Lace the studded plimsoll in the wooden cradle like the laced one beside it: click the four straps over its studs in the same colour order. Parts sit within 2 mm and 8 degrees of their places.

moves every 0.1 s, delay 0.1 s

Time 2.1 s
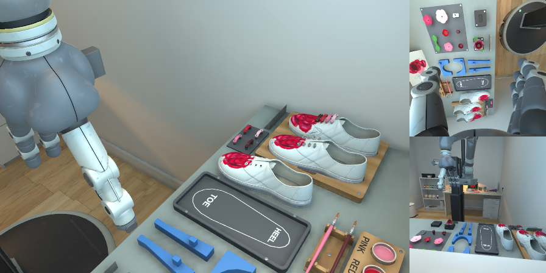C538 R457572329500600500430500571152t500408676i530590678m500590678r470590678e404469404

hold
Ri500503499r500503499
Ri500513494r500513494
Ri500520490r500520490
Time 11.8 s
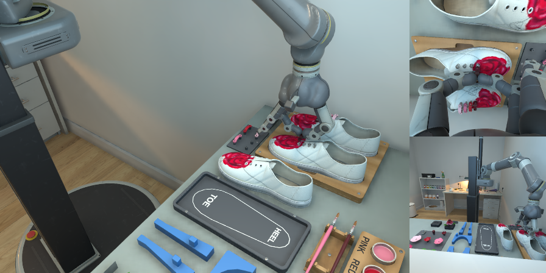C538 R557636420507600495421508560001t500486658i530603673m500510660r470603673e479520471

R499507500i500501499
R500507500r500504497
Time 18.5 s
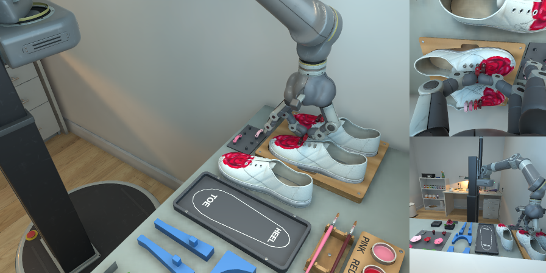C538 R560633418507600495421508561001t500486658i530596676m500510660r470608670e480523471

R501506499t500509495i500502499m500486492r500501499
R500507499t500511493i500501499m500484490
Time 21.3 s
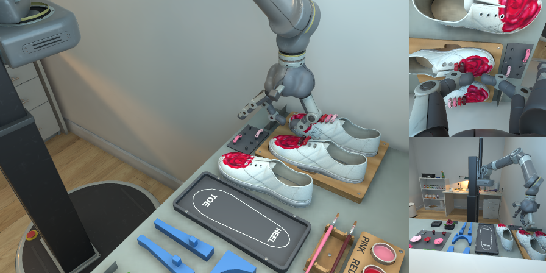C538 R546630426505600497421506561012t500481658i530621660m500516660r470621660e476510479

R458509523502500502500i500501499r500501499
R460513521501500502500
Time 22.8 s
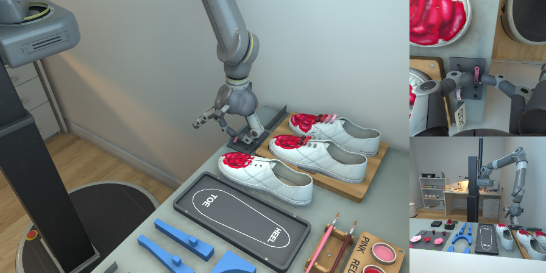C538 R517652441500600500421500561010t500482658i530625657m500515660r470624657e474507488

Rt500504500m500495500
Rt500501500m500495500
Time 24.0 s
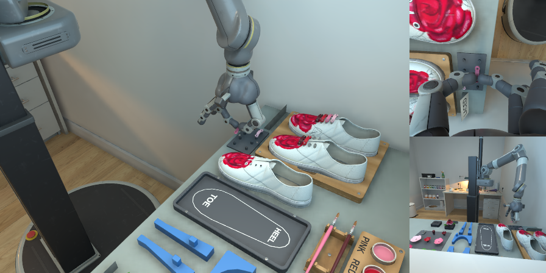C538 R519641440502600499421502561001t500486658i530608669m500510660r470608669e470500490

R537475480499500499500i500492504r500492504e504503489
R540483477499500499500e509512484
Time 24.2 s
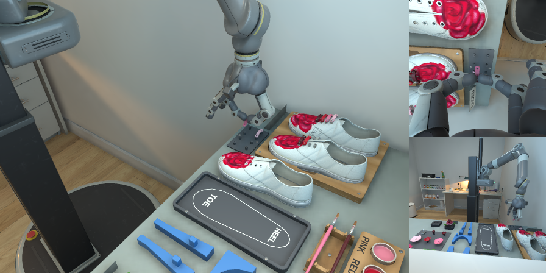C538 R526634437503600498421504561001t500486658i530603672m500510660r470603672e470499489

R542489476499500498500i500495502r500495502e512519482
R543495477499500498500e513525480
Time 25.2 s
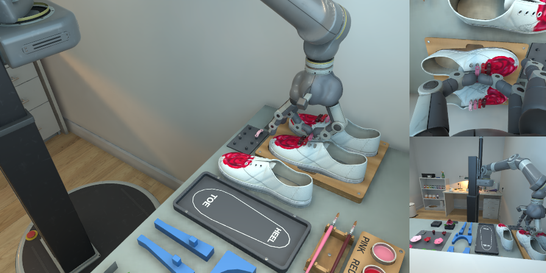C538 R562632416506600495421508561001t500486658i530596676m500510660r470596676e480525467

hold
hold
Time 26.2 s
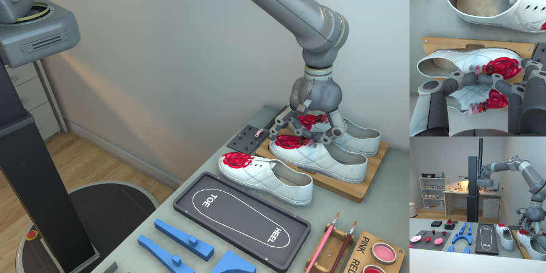C538 R563636416507600495421509561001t500486658i530596676m500510660r470596676e481527467

R499511501
hold
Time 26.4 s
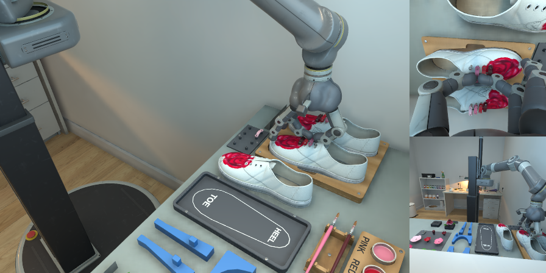C538 R563636416507600494421509561001t500486658i530595676m500510660r470595676e481528467

R500508500
R499505500
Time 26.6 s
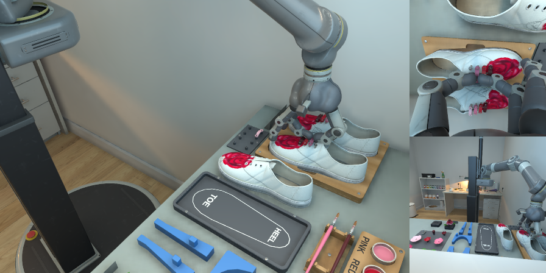C538 R563636416508600494421509561001t500486658i530595676m500510659r470595676e481528467

R499502500
R500500500
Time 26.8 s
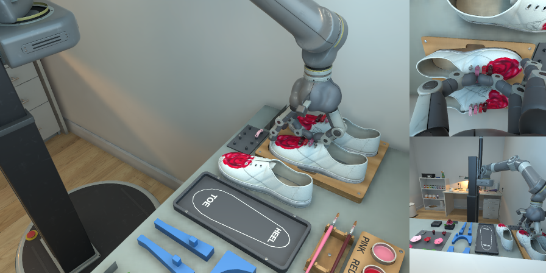C538 R563636416507600495421509561001t500486658i530595676m500510659r470595676e481527467

hold
hold
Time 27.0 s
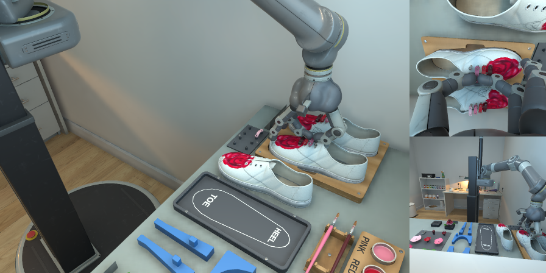C538 R563636416507600495421509561001t500486658i530595676m500509660r470595676e481527467

R500500500t500506497m500491495
R500499500t500499500m500499500
Rt500498500m500501500
R499497500t500497500m500503500
R498493501t500496500m500505500
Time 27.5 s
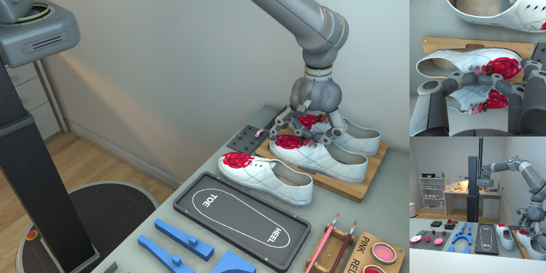C538 R563636416507600495421509561001t500485658i530595676m500509660r470595676e481527467

R496489504501500501500i500513493m500506500r500513493
R488487512501500502500i500517491r500519489
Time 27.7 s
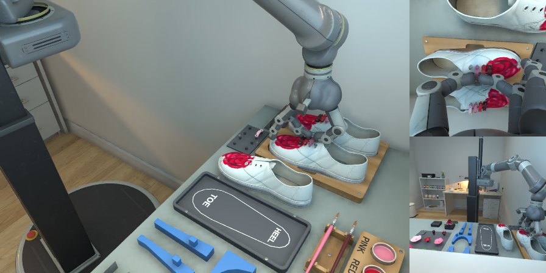C538 R563635416507600495421509561006t500483658i530595676m500512660r470595676e481526467

R479487520501500502500i500520488r500519489
R470492529501500502500i500515489r500516489
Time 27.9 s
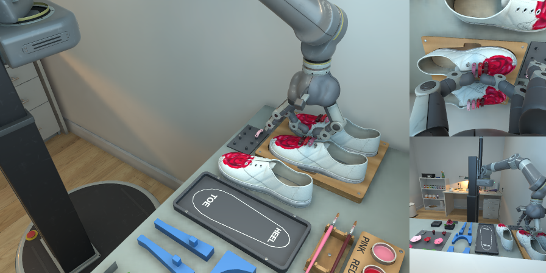C538 R561632419506600496421507561010t500481658i530606671m500515660r470606671e480522470

R465498534501500502500i500510492r500511491
R465505536501500502500r500507494
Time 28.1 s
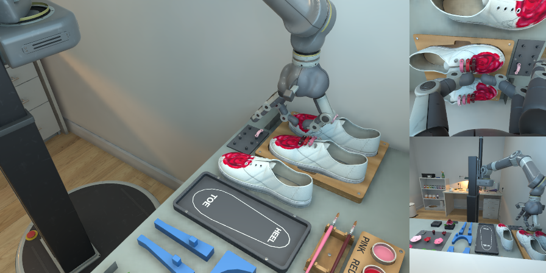C538 R554630425505600497421506561011t500481658i530617663m500516660r470617664e478515476

R466512536501500502500i500507494
R469521533501500503500i500505496r500502498
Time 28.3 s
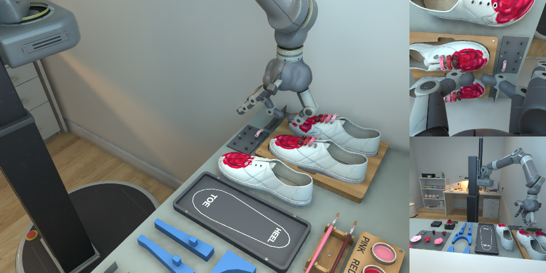C538 R546631433504600497421505561012t500481658i530619662m500516660r470622659e475509483

R474529528502500503500i500505496
R483536519
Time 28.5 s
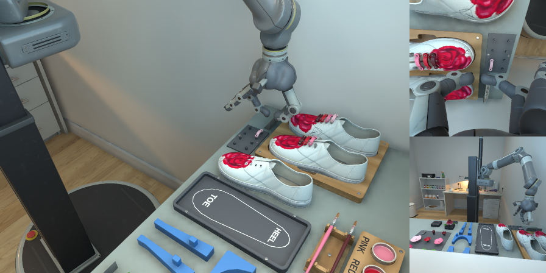C538 R539635440503600498421503561012t500481658i530622659m500516660r470624658e473507489

R490537510501500502500
R495530505
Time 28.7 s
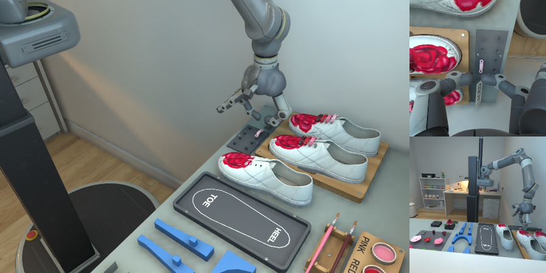C538 R535643445501600499421502561012t500481658i530624658m500516660r470624657e474510491

R499519501i500502498
R500509500
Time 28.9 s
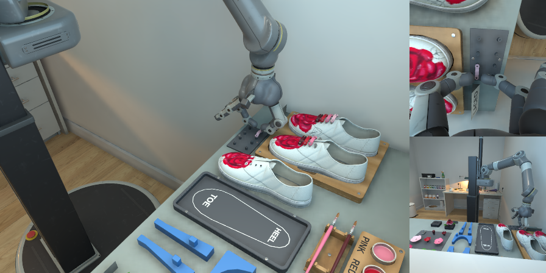C538 R534650446500600499421500561012t500481658i530623659m500516660r470624657e475515491

hold
hold
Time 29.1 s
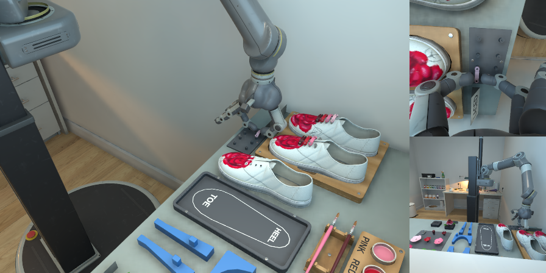C538 R534652446500600500421500561012t500481658i530623659m500516660r470624657e476517491

hold
Rt500505500i500502498m500495500
hold
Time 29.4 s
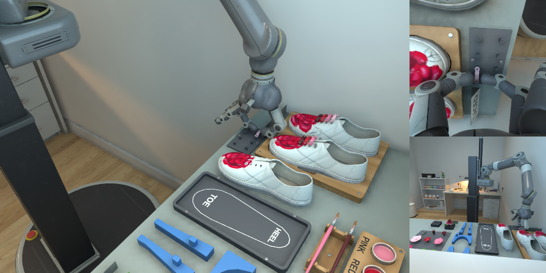C538 R534652446500600500421500561012t500481658i530623659m500516660r470624657e476517491

Rt500505500m500495500
Rt500504500m500495500
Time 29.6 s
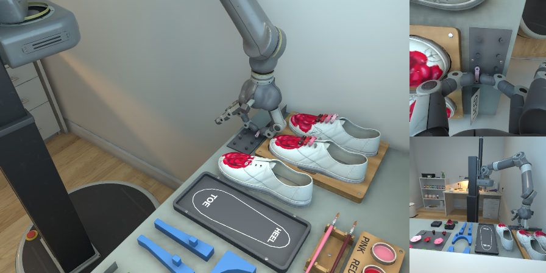C538 R534652446500600500421500561005t500484658i530622659m500513660r470624657e476517491

Rt500504500m500495500
Rt500499499m500499499
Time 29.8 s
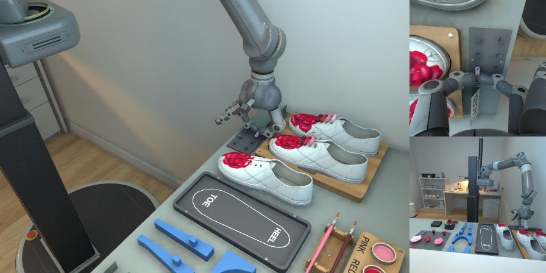C538 R534652446500600500421500561001t500486658i530622660m500511660r470624657e476517491

Rt500501498i500501499m500497497r500498502
Rt500502498i500498501m500495497r500493506
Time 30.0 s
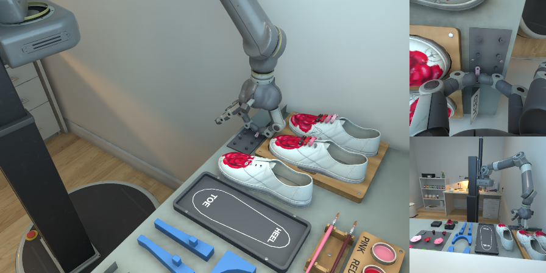C538 R534652446500600500421500561001t500486659i530622660m500510661r470624657e476516491

R500497500t500504498i500495504r500493506
R500491500500500499500i500494505m500494497r500492506
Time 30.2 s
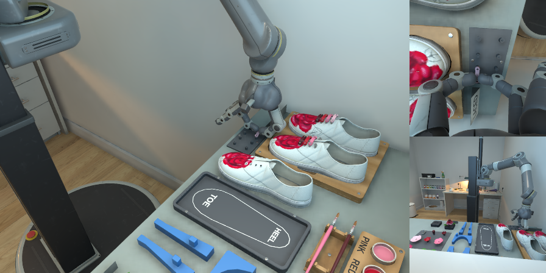C538 R534652446500600500421500561001t500486658i530620661m500510660r470622659e476517491

R501481499499500498500i500495504r500492506
R503469498i500496503m500493497r500492506
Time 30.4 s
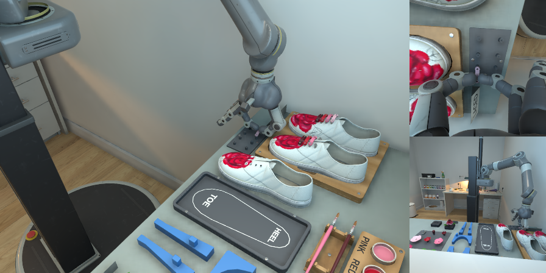C538 R534650446501600500421501561001t500486658i530614666m500510660r470617663e475515491

R508462492499500499500i500496503r500492505e493477498
R516459482499500499500r500492505
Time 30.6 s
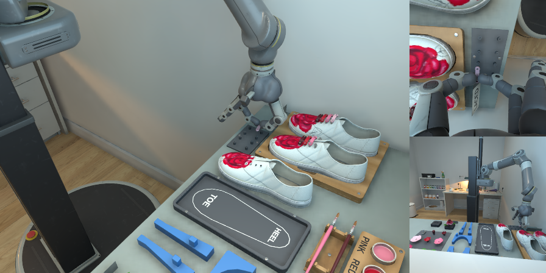C538 R534644446502600499421502561001t500486658i530612668m500510660r470612667e474510492

R524465473499500499500t500505497i500498501r500492505
R531474467498500499500r500492505
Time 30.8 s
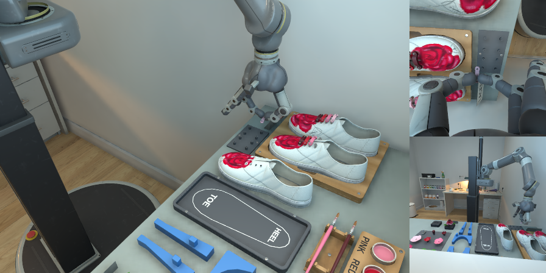C538 R538635442503600498421504561001t500486658i530610669m500510660r470607670e472506490

R535485464499500499500
R537493462499501498500i500496502
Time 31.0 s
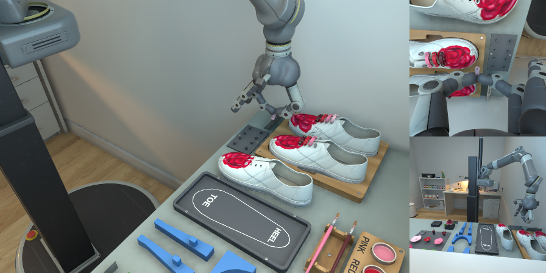C538 R544629435504600497421505561001t500486658i530608670m500510660r470602673e474507486

R536500463
R533505467499500498500i500495503
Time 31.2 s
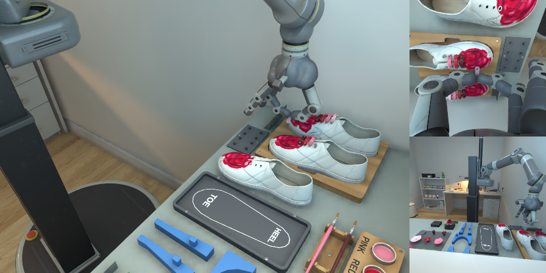C538 R553627426505600496421506561001t500486658i530607670m500510660r470599675e477512479

R527509474i500494503
R518510483499500498500
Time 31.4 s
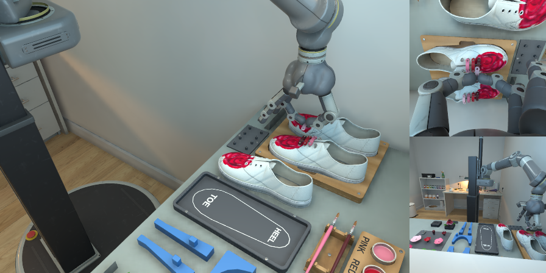C538 R560628419505600495421507561001t500486658i530604672m500510660r470599675e480520471

R510508491
Ri500496501
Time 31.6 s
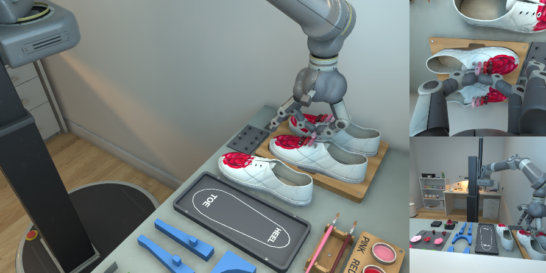C538 R564630415505600495421507561001t500486658i530600674m500510660r470599675e481526465

R501501500
Ri500496501
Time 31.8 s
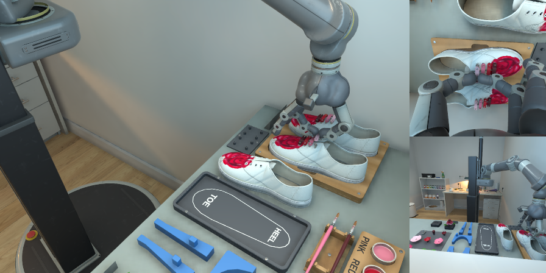C538 R565631414506600495421508561001t500486658i530598675m500510660r470599675e481528464

hold
R500502500t500507496i500502499m500489494r500501499
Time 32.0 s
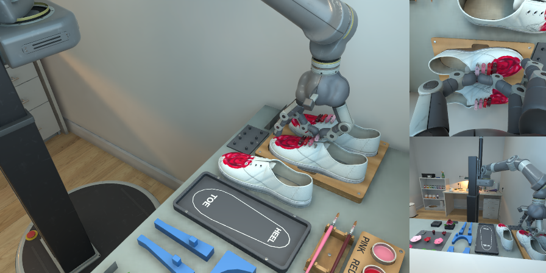C538 R565631414507600494421509561001t500486658i530595676m500510660r470599675e481527464

R501505500t500511494i500503499m500484490
R501506500t500511493i500502500r500500499
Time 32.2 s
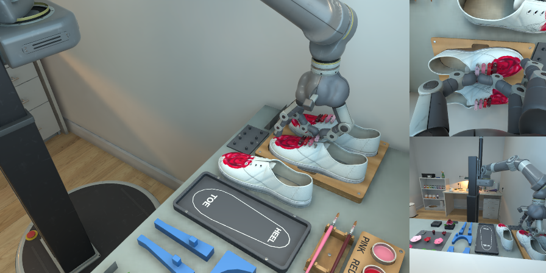C538 R566632414507600494421509561001t500486658i530596675m500510660r470599675e481528464

R501506500t500512493i500499501m500483490r500498501
R500506500r500496502
